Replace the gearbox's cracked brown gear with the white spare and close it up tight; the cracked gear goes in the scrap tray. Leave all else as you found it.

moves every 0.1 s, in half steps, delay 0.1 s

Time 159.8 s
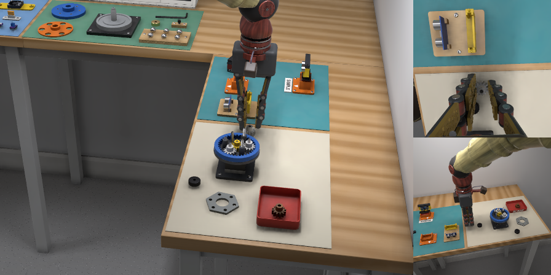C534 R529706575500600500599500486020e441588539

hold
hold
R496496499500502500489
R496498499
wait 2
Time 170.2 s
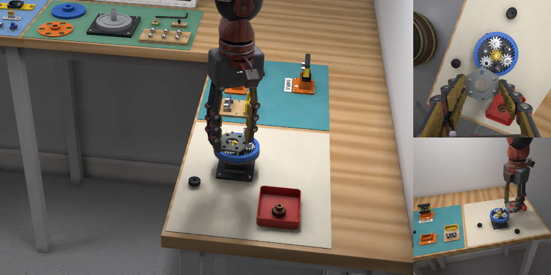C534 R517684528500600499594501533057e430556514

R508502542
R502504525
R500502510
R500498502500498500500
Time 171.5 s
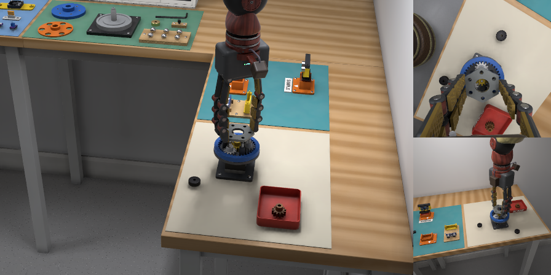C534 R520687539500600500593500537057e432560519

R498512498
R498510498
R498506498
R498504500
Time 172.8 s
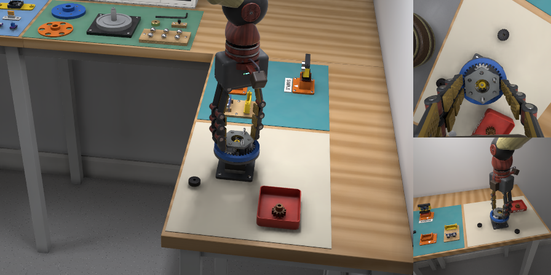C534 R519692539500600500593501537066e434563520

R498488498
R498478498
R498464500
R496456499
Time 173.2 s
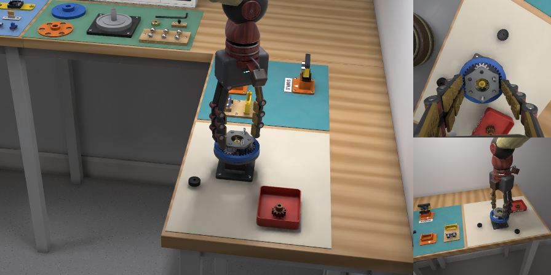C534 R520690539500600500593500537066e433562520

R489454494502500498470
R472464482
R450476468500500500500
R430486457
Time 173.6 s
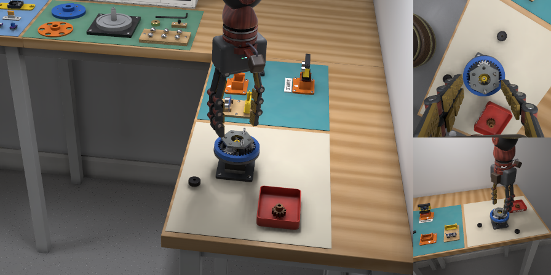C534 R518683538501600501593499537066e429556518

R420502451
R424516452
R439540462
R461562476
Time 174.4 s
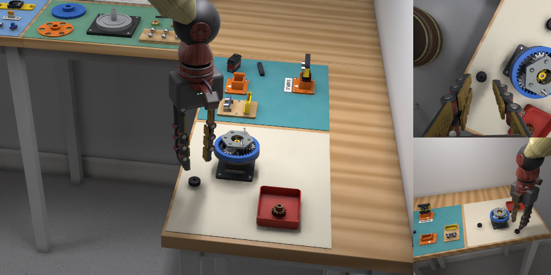C534 R498697526500600500593500537036e424553513

R496514497
Re506522501
R498500498
hold
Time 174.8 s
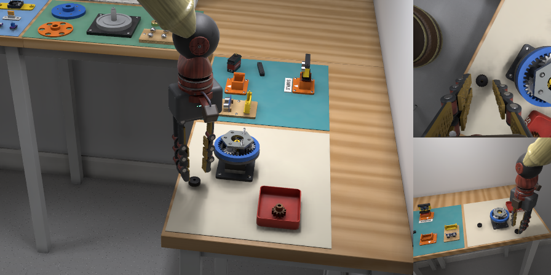C534 R498702526500600500593500537036e426556513

hold
hold
hold
R496506499500502500497
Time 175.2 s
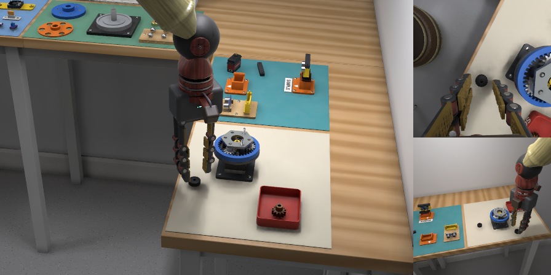C534 R498702526500600500593500537036e426556513

R496516499
R496522499
R498520498
R498516498
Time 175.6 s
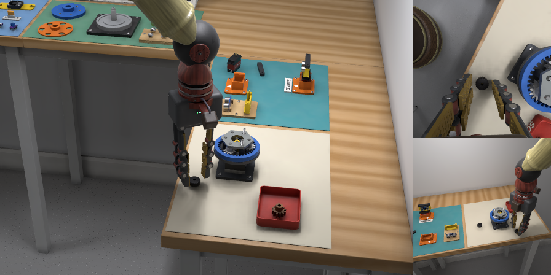C534 R498706526500600500593500536033e427559514

R498510498500500500482
R498504498
hold
R496498499
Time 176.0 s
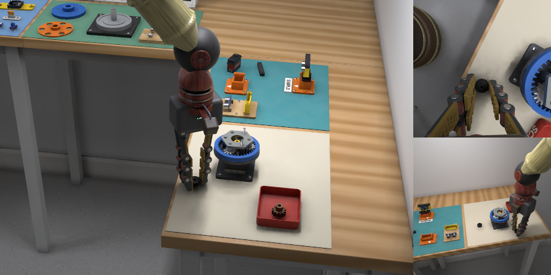C534 R498708526500600500593500537023e428561514

R496498499
R496498499500500498492
hold
R498498498500500500504
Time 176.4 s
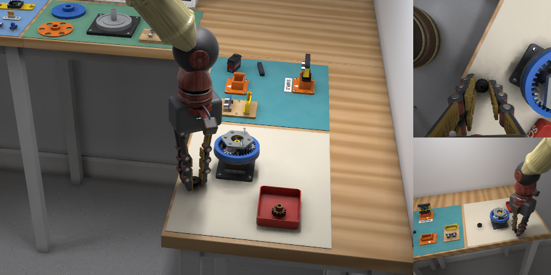C534 R498708526500600500593500537022e428561514

hold
hold
hold
hold
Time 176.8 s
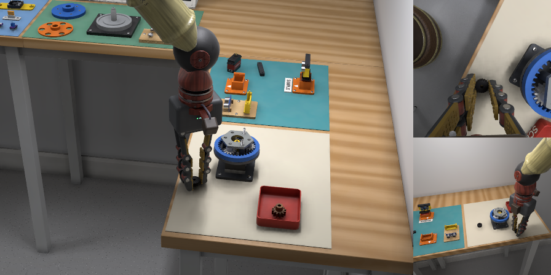C534 R498708526500600500593500537022e428561514

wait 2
R498486498
R498470498
R498446500
R498428500
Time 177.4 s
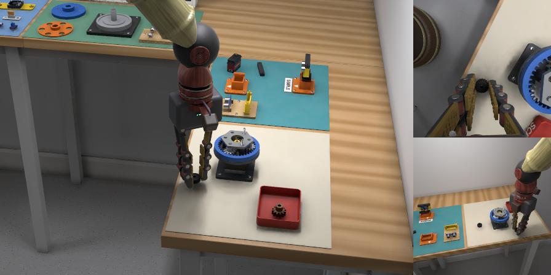C534 R498705526500600500593500537022e427559514

R502412500
R508408501
R529418508
R550440516
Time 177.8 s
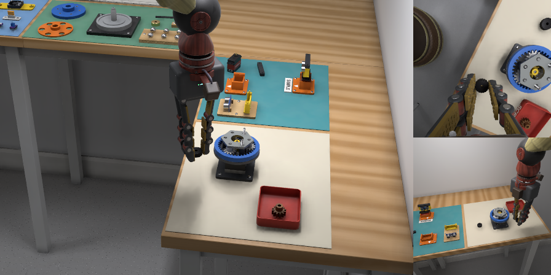C534 R499688526501600500593499536022e421550513

R572468521
R579488524
R574496521
R558500517
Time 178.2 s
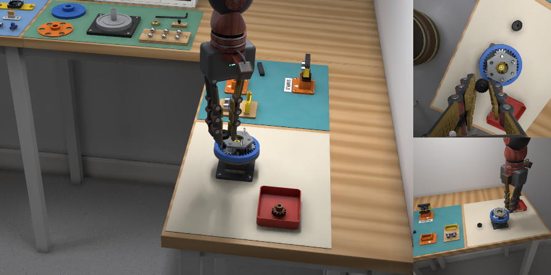C534 R514683531499600499593501537022e427553515

R535500509
R517502505
R508500501
R502500500
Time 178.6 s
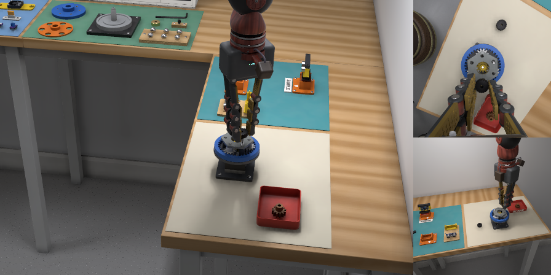C534 R521684533500600500593500536022e432559516

hold
hold
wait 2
R498500498
R498504498502498500500
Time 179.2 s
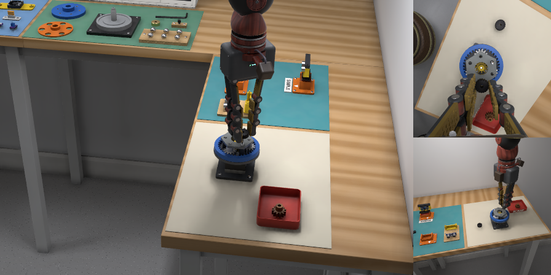C534 R522684533500600500593500536022e432560516

R498508498
R496508497
R496506499
R496506499
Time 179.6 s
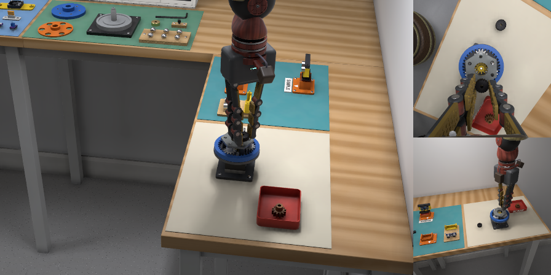C534 R522686533500600501593500537022e433561516

R498504500
R498504498
hold
hold
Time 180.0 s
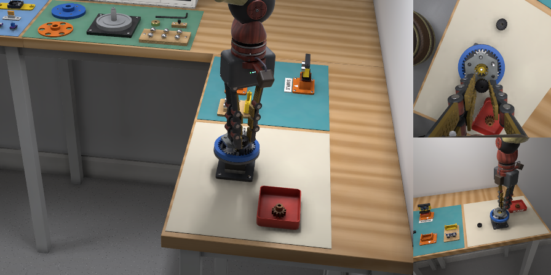C534 R522688533499600500593500537022e434562516

R498500498500550498500
R498500498500600500500
R498500498500628500500
R498500500500630500500
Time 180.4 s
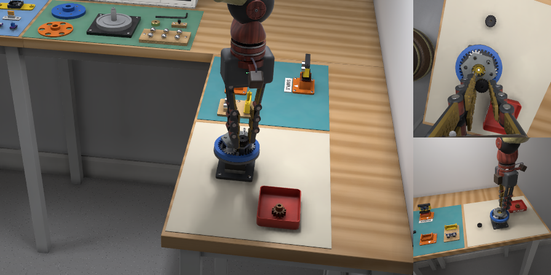C534 R522688533500600500600500506022e434562516

R498500500500630500500
R498500500500630500500
R498500500502630500500
R498500500502630500500
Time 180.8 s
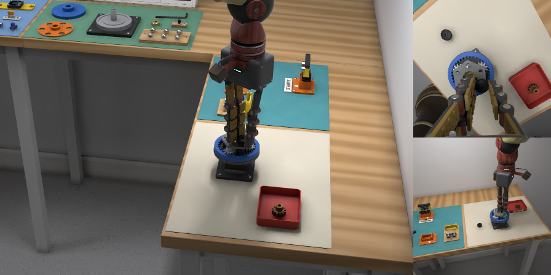C534 R522688533500600500567500426022e434562517

R498500500502630500500
R498500500500630500500
R498500498502630500500
R498500498502630500500
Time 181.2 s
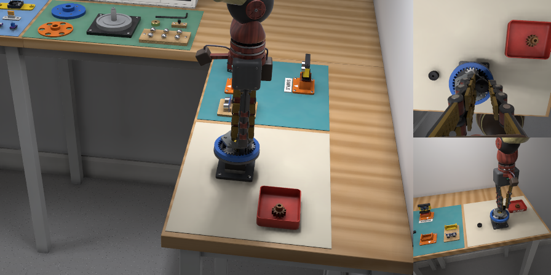C534 R522688533500600500484500401022e434562517

R498500498500630500500
R498500498500630500500
R498500498500630500500
R498500498500630500500
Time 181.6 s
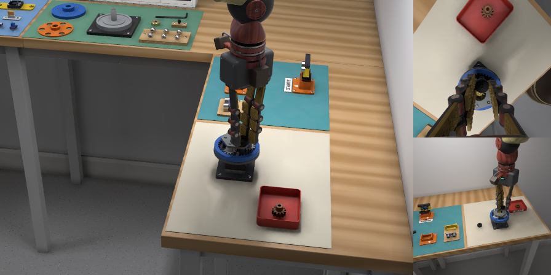C534 R522688533500600500413500451022e434562517

R498500498500630500500
R498500498500630500500
R498500498500630500500
R498500498500622500510
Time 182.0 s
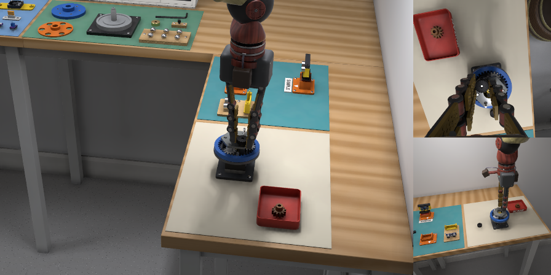C534 R522688533500600500407500538021e434562517

R498500498500580500506
R498500498500534500500
Re502520498
hold
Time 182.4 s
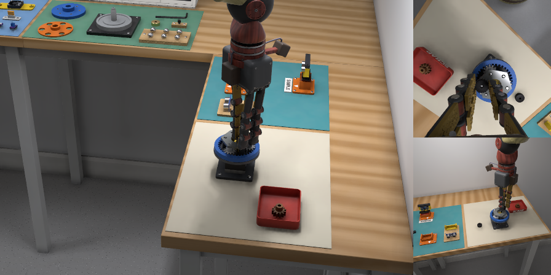C534 R522688533500600500443500582021e434562517

hold
R496494497500492500500
R494494497500452500500
R496494497500406498500
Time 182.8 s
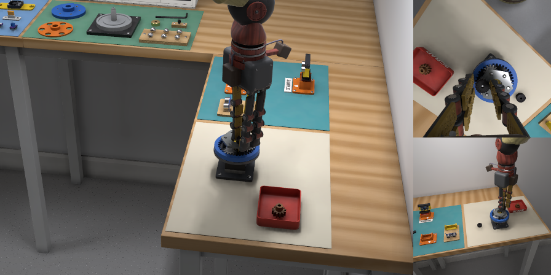C534 R522689533500600500442500581028e434562517

R496496497500378498500
R498496500500372500500
R498496500500372500500
R498496500500374500500
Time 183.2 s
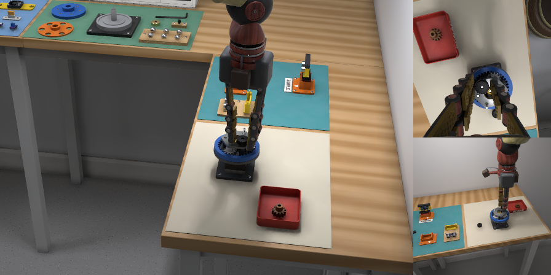C534 R522689533500600500402500520028e434562517

R496496497500374500500
R496494497500374500500
R496494497500372498500
R498496498500372498500
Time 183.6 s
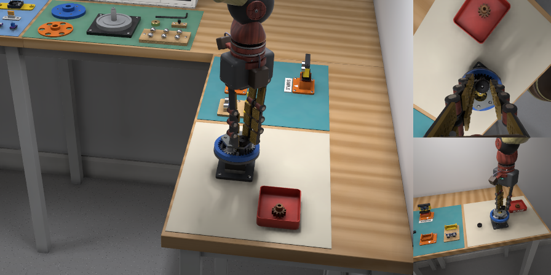C534 R522688533500600500422500437028e434562517

R498496498500374500500
R498496498500374500500
R498496498500374500500
R496496497500372498500
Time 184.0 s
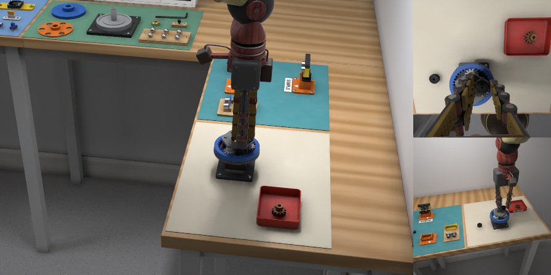C534 R522688533500600500500500400028e434562517

R496496497500372498500
R496496499500374498500
R498496500500374500500
R498496500500374500500
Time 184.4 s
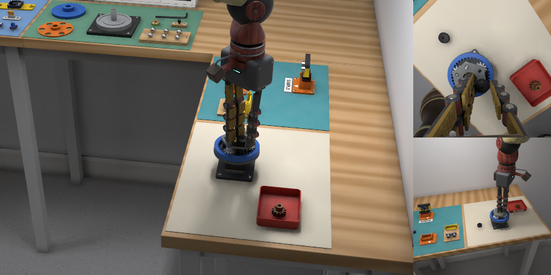C534 R522688533500600501577500437028e434561516

R498496498500372498500
R496496497500380498487
R496496497500416498500
R498496498500458500500
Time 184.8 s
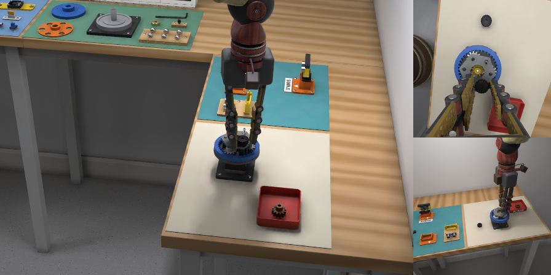C534 R522688533500600501598500519028e434561516

R498496498500486500500
Re502520502
hold
hold
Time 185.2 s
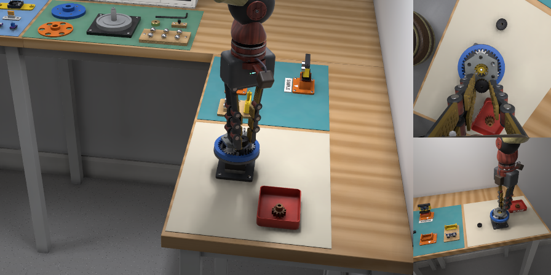C534 R522688533500600500593500537023e434562516

hold
hold
hold
R496496499500550500504
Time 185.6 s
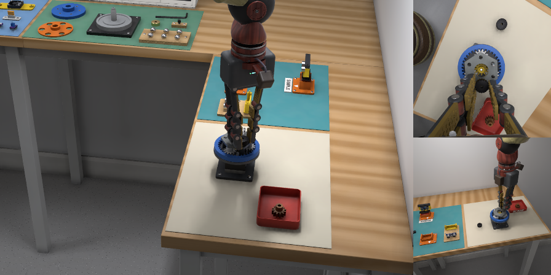C534 R522688533500600500593500537022e434562516

R496496499500600500500
R496496499500626500500
R496496499500628500500
R496496499500628500500
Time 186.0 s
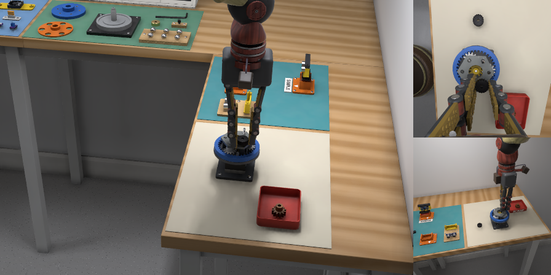C534 R522688533500600500599500483022e434562516

R498496500500628500500
R498496500500628500500
R498496500502630500500
R498496500502630500500
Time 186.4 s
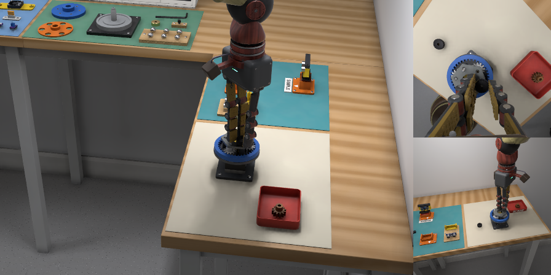C534 R522688533500600500549500413022e434562517

R498496500502628500500
R498496500502628500500
R498496498502628500500
R498496498502630500500
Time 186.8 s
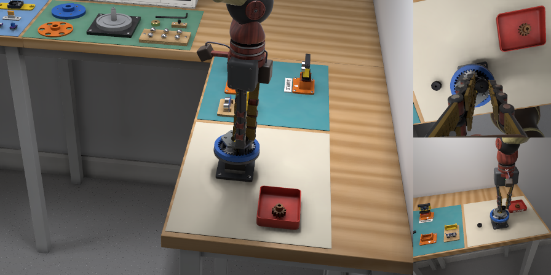C534 R521688533500600500462500407022e434562517

R498496498500630500500
R498496498500628500500
R498496498500628500500
R498496498500628500500
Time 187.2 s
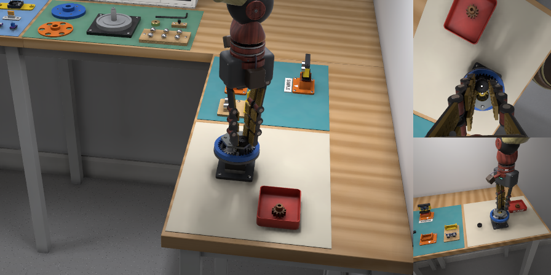C534 R522689533500600500404500472022e434562517

R498496498500628500500
R498496498500628500500
R498496498500622500510
R498496498500580500506
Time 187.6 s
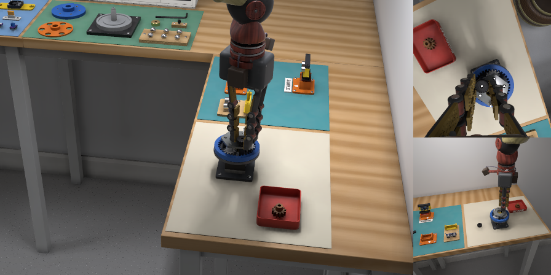C534 R522689533500600500418500558022e434561517

Re502520500
hold
R496496497500500500500
hold
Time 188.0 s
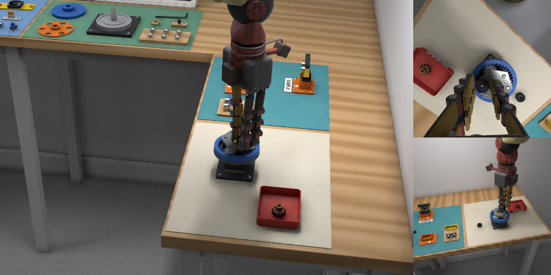C534 R522689533500600500443500582029e434562517

R496496499500492500500
R498496500500450500500
R498496498500404500500
R496496497500378498500
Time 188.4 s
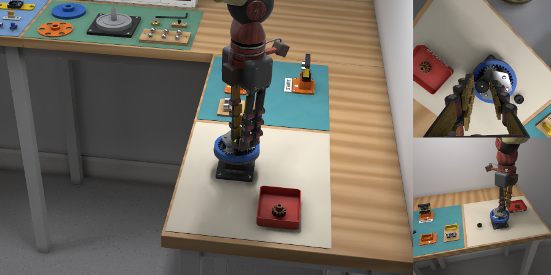C534 R522689533500600500434500575028e434562517

R496496497500374498500
R496496497500374500500
R498494498500374500500
R498496498500374500500
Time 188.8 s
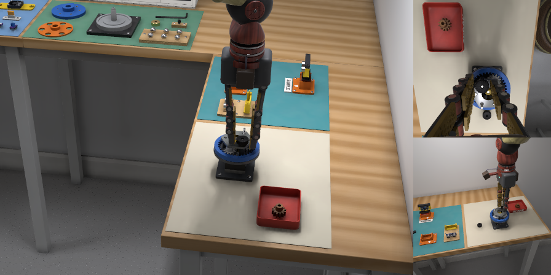C534 R522688533500600500400500498028e433562517

R498496498500372500500
R496496497500372500500
R496496499500374500500
R496496499500374498500
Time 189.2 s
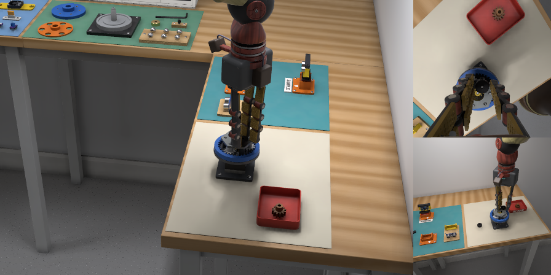C534 R522688533500600500438500421028e434562517

R498496498500372498500
R498496498500372500500
R498496498500374500500
R498498500500374500500
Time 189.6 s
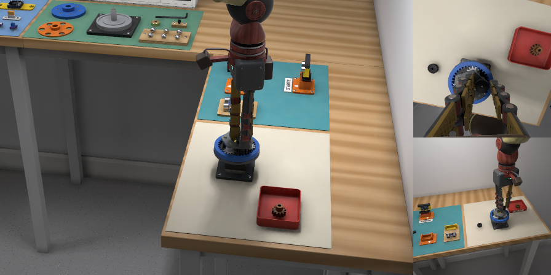C534 R522688533500600500522500402028e434562516

R496496497500374498500
R496496497500372498500
R496496497500372498500
R498496498500374500500
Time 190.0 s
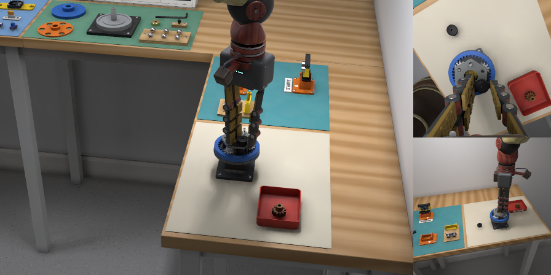C534 R522688533500600500589500455028e434561516

R498496500500380500487
R498496500500416498500
R496496499500458498500
hold
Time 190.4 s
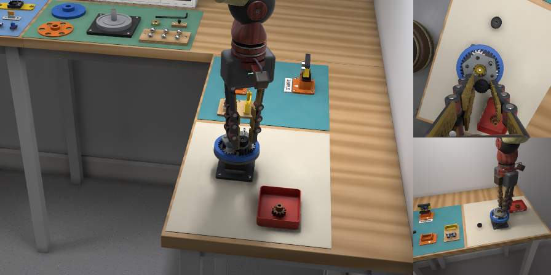C534 R522689533500600500595500531028e434562517

R496496497500496500500
hold
hold
hold
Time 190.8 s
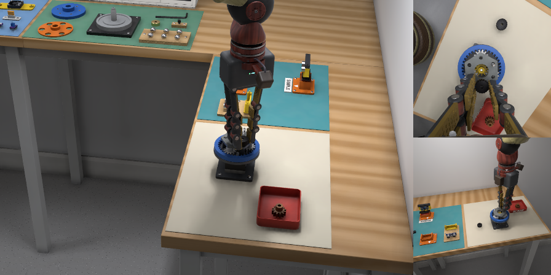C534 R522689533500600500593500537022e434561516

R496496497500500500504
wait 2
R496496497500550500500
R496496497500600500500
R496496497500628500500
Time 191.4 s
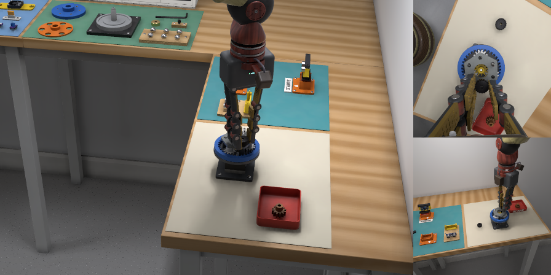C534 R522689533500600500596500527021e434561516

R496496497500628502500
R496496497502628502500
R496496497502628502500
R496496497502628502500
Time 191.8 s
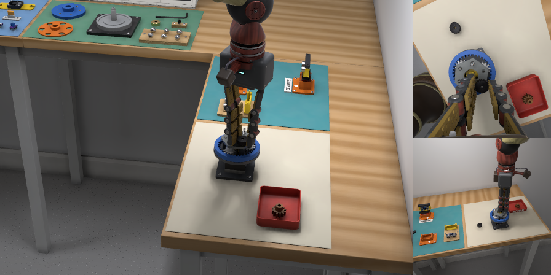C534 R522689533500600500582500442021e434561517

R498496500500628502500
R498496500500630500500
R498496500502630500500
R498496498502628500500
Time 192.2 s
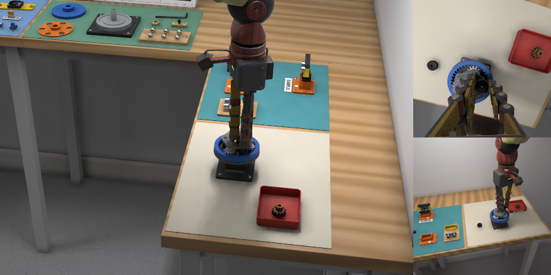C534 R522689533500600500506500400021e434561517

R498496498502628500500
R498496498500628500500
R498496500500628500500
R498496500500628500500
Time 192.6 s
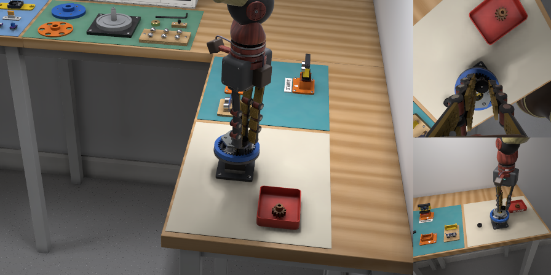C534 R522689533500600500426500433021e434561517

R498496498500630500500
R498496498500630500500
R498496498500628500500
R498496498500628500500
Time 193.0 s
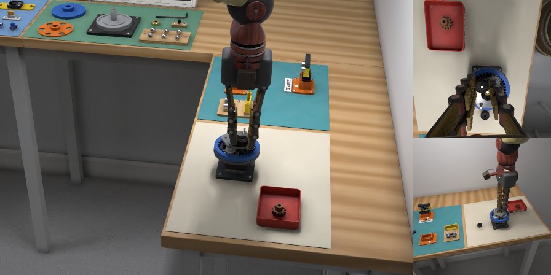C534 R522689533500600500401500517021e434561517

R498496498500620500510
R498496498500580500506
hold
hold
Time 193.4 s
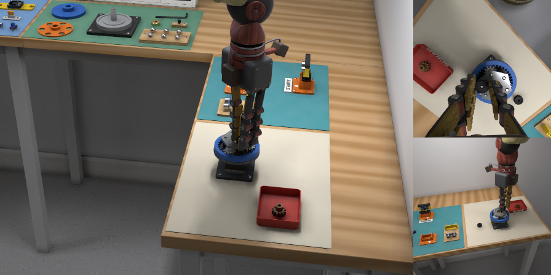C534 R522689533500600500441500581022e434561517

hold
hold
R496494499500492500500
R496496499500452500500
